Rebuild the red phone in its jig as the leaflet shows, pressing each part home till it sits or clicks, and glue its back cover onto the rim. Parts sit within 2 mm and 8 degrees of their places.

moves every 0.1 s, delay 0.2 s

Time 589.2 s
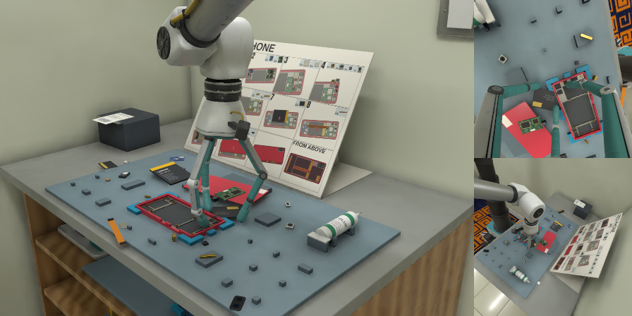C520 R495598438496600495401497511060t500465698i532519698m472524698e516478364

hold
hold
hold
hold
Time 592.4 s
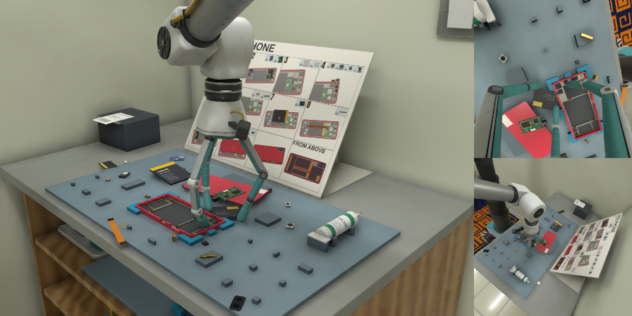C520 R495598438496600495401497511061t500465698i533519698m472524698e516478365

hold
hold
hold
hold
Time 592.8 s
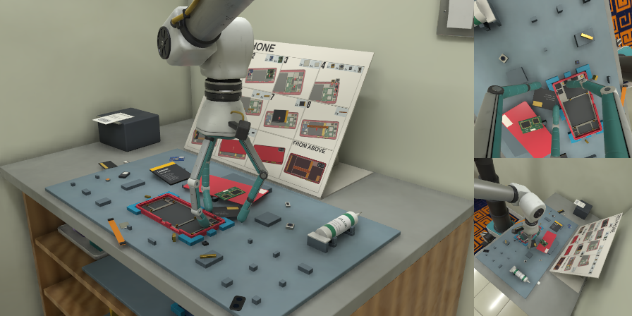C520 R495598438496600495401497511061t500465698i533519698m472524698e516478364

hold
hold
hold
hold
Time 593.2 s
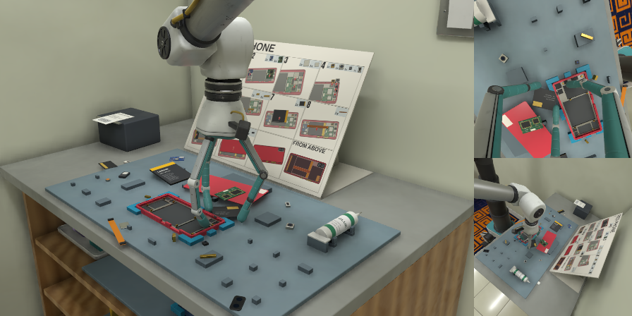C520 R495598438496600495401497511061t500465698i533519698m472524698e516478364

hold
hold
hold
hold
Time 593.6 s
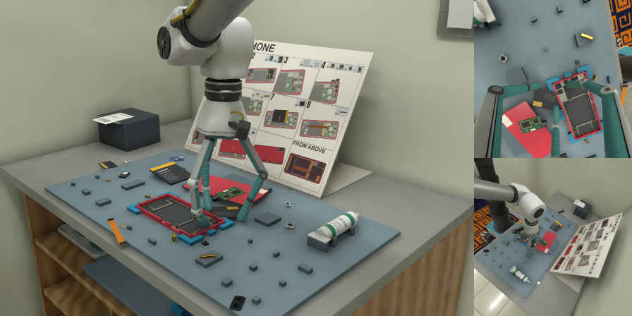C520 R495598438496600495401497511061t500465698i533519698m472524698e516478364

hold
hold
hold
hold
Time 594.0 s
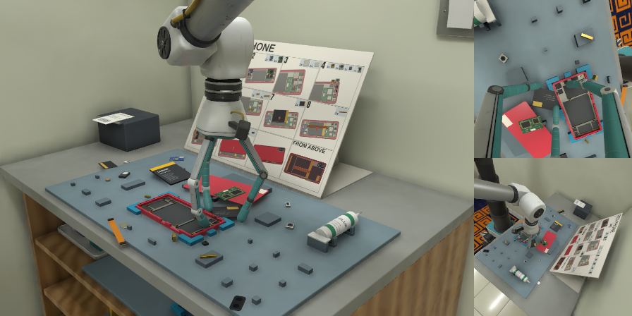C520 R495598438496600495401497511061t500465698i533519698m472524698e516478364

hold
hold
hold
hold
